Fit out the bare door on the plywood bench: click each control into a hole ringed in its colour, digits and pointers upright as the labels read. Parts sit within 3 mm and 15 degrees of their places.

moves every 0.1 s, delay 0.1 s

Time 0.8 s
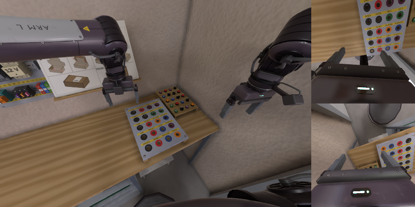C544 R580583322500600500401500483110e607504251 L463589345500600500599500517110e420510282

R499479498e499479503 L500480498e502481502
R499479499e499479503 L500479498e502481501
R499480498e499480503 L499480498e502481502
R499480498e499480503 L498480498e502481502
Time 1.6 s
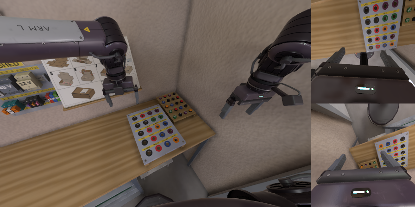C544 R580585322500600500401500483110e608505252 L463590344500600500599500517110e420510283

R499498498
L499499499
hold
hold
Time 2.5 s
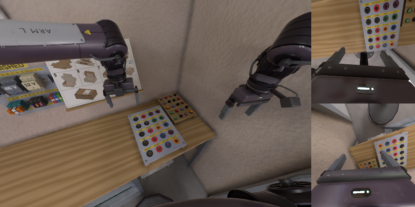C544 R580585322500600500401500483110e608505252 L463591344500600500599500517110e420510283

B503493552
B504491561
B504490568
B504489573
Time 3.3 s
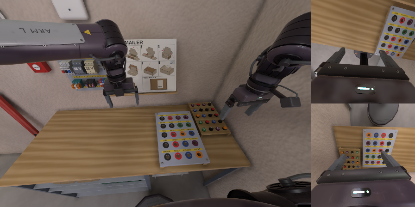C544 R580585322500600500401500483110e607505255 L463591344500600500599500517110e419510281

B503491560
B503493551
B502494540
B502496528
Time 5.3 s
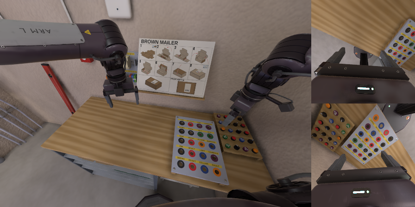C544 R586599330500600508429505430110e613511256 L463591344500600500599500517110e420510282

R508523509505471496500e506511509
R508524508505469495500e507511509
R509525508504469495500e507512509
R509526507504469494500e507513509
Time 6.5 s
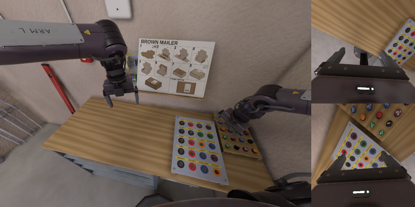C544 R597633338506596526558518420110e621527263 L463591344500600500599500517110e420510282

R506519497501478491500e505513504
R505517495501480491500e504512503
R504515495500482492500e504512502
R503512496500485493500e503510503
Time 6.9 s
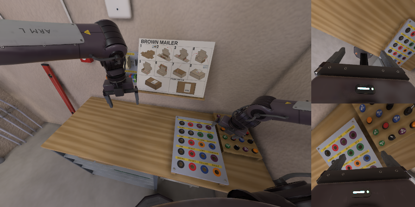C544 R600642337510595530582509444110e622532264 L463591344500600500599500517110e420510282

R503511496500488494500e503510502
R503509496500490495500e503509501
R502505497500493496500e502507502
R501503497500495498500e502505500
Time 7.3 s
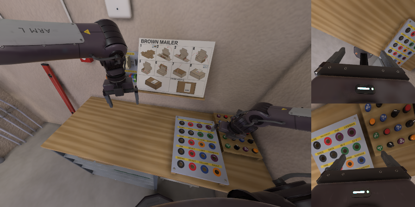C544 R601647337512594531591502458110e623534264 L463590344500600500599500517110e420510282

hold
hold
R499499498500500499500
hold
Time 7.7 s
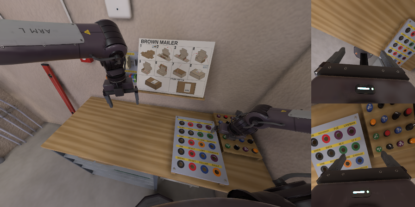C544 R602648336512594532593500462110e623535264 L463591344500600500599500517110e420510282

hold
hold
hold
R499498497
R499497497
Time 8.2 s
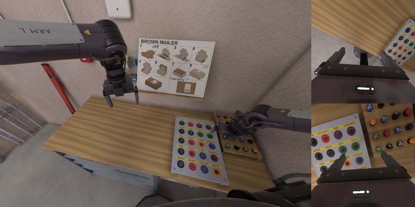C544 R602648336513594531593500462110e623535264 L463591344500600500599500517110e420510282

hold
hold
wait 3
R504501497501500500460
R510504496501500500460
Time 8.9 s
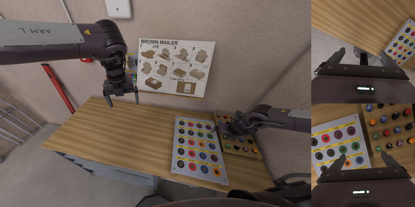C544 R602648336513594532593500463110e623534264 L463591344500600500599500517110e420510282

R516508496502500499460
R520514495503500499500
R524521494503500499460
R526525493504500498460
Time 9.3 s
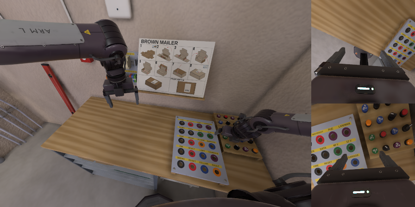C544 R610653334514593535593500463086e623533264 L463591344500600500599500517110e420510282

R523524493504500498462
R519521495503500499500
R513516496
R507511497
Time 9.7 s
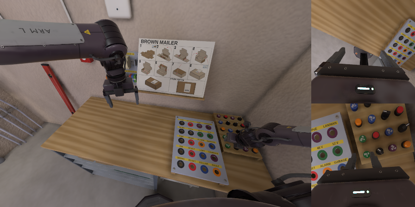C544 R619663332515591538593500463041e624537264 L463591344500600500599500517110e419510282

R503506497
R501502498
R500500499
hold
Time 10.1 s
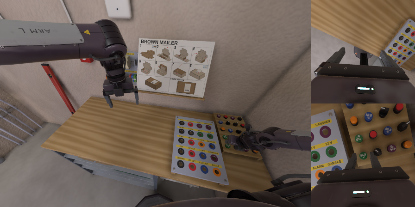C544 R621667332516591539593500462041e625540265 L463591344500600500599500517110e420510282

R499499499
hold
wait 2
R499506499
R499513500
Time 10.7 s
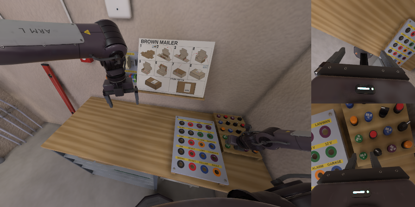C544 R621667332516591539593500462041e625540265 L463591344500600500599500517110e420510282

R499515499
R500513499
R499509499
R499505498
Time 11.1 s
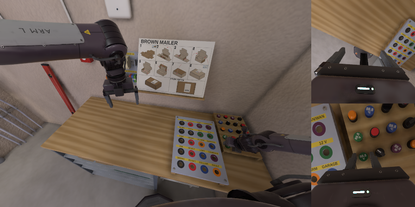C544 R621674332516591539593500462041e626548265 L463591344500600500599500517110e419510282

hold
hold
R499499499501500500460
hold
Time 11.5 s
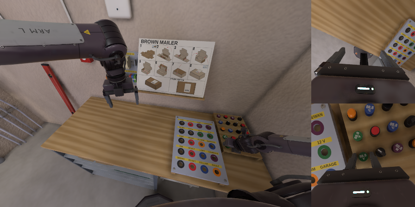C544 R621675332516591539593500462041e626548265 L463591344500600500599500517110e420510282

hold
hold
hold
hold
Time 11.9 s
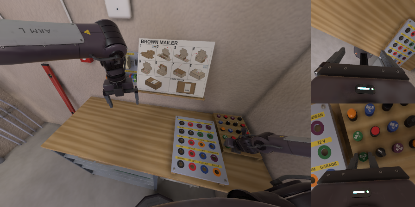C544 R621675332515591539593500462028e626548265 L463591344500600500599500517110e420510282

hold
hold
R500490499
R500480499
R499471499
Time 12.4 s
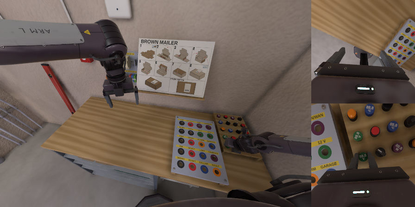C544 R621672332516591540593500462028e625544265 L463591344500600500599500517110e419510282

R497467499499500500500
R489470504498500500500
R479478511497500501500
R472486519492500503500
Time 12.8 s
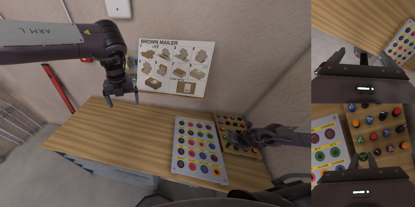C544 R619661333515591538593500463028e624535264 L463591344500600500599500517110e420510283

R469490525489500504500
R469493524490500504500
R472496520493501503500e500585504
R470497518e491577509
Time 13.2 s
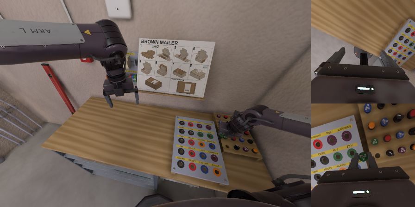C544 R605656344510596525593500462028e626563265 L463591344500600500599500517110e420510282

R462498518505499497500
R459501514510499495500
R462503507511500495500
R469505501509500496500
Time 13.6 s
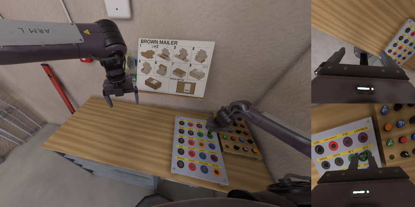C544 R591656352512594530593500463028e622578269 L463591344500600500599500517110e419510282

R478507497506500498500
R487508495
R494506497
R497503498
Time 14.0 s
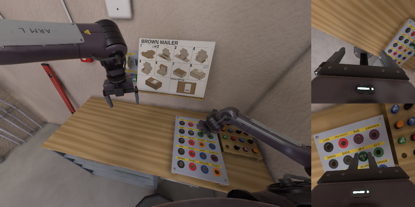C544 R581660352516591539593500462028e620584269 L463591344500600500599500517110e420510282

hold
hold
hold
hold
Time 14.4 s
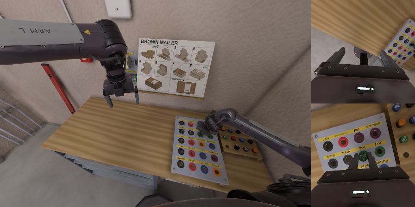C544 R581660352516591539593500462028e620585269 L463591344500600500599500517110e420510282

hold
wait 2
R500503498
R500507498
R500510499
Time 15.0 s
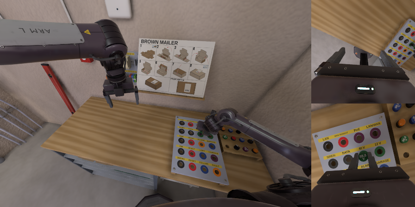C544 R581662352516591539593500462028e620585269 L463591344500600500599500517110e420510282

R500510499
R499512498
R499514498
R499514499
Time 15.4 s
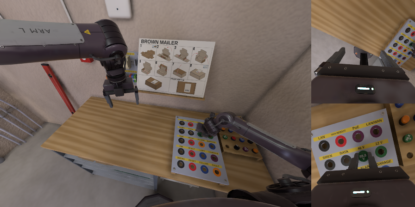C544 R581667352516591539593500462028e619587269 L463591344500600500599500517110e420510282

R500513499
R500512499
R500514498
R500515498
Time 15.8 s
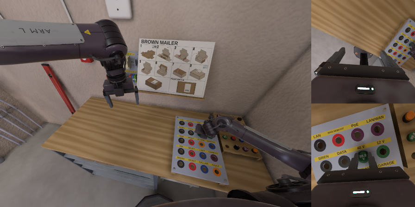C544 R581671353516590540593500462028e620588270 L463590345500600500599500517110e421510284

R500515498
hold
hold
R500508498
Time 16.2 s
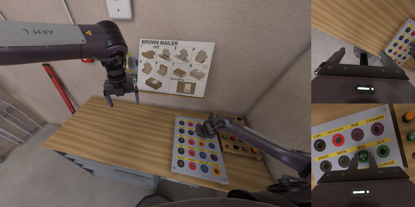C544 R581671354517590541593500462028e620588270 L463591345500600500599500517110e421511285

R500502498
R500499498
R500498499
R500497499
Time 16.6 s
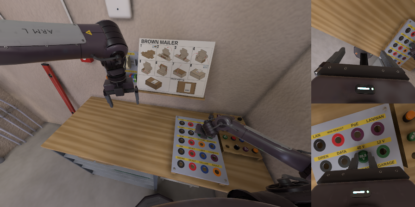C544 R581670352516591539593500462028e619588268 L463591345500600499599500517110e420510283

hold
hold
hold
R499499498
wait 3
R500499498500500500513
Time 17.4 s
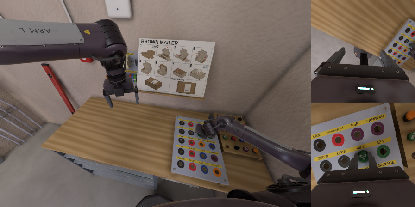C544 R581671352516591539593500462028e619588268 L463591344500600500599500517110e420510282

hold
hold
hold
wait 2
R499496499
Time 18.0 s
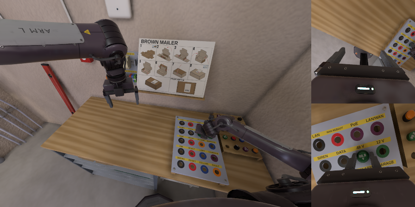C544 R581671351516591539593500462041e619587268 L463590344500600500599500517110e420510282

R499490500
R499485500
R499484499
R504483499500499500500
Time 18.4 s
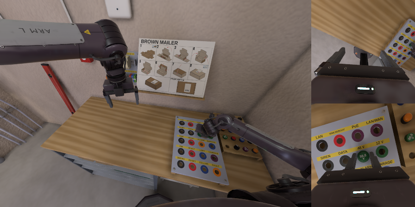C544 R581667352516591539593500462041e620586269 L463591344500600500599500517110e420510282

R514483502498496500500
R524487504495493501500
R531491505491491503500
R533494503489489504500
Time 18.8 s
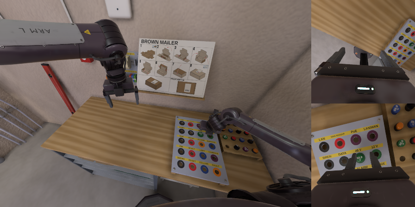C544 R589660353512593535595499470041e623578269 L463591344500600500599500517110e420510282

R531497501488488503500
R529498498488488502500
R528499496489487501500
R529499495491485500500
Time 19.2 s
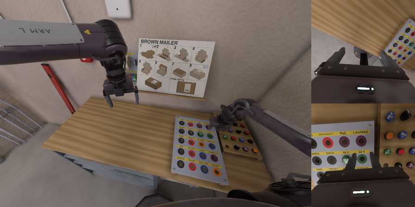C544 R603659354502598518599500488041e621578272 L463591344500600500599500517110e419510282

R531500492493484500500e499494507
R534501487496484500500
R534501482500484500500
R533503475504484500500
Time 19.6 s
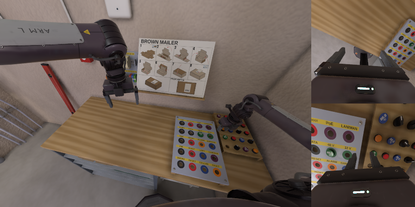C544 R615660351499600510600500509041e622574272 L463591344500600500599500517110e420510282

R532504468506484500500
R527505464505486501500
R520507464503490501500
R514508470502493501500
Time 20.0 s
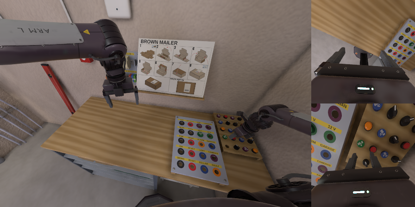C544 R630663337495599515594500534041e626549264 L463590344500600500599500517110e419510283

R508508479501496501500
R504507486500498500500
R502505492
R501503496
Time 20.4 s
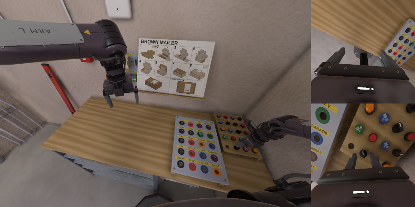C544 R634666329493598516592500539041e626545263 L463591344500600500599500517110e420510282

hold
hold
hold
hold
R498506499
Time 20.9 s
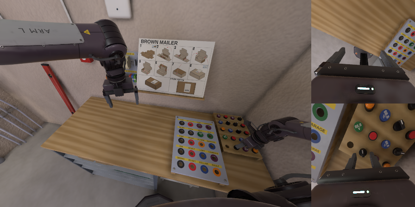C544 R634667328493599516592500539041e626545263 L463591344500600500599500517110e419510282

R498513499
R498515498
R500513498
R499509498
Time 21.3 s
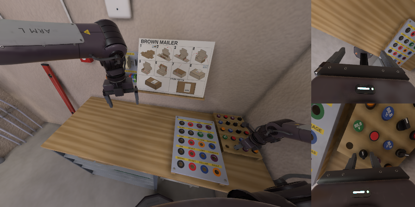C544 R634673328493599516592500539041e627551264 L463591344500600500599500517110e419510282

R499505499
R499501499
hold
R499498498501500500460
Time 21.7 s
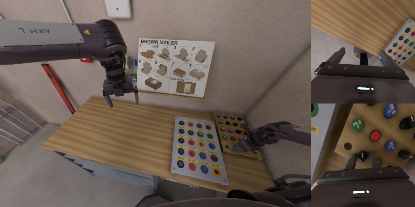C544 R634675328493599516592500539041e627553264 L463591344500600500599500517110e419510282

hold
R499499498500500500500
hold
hold
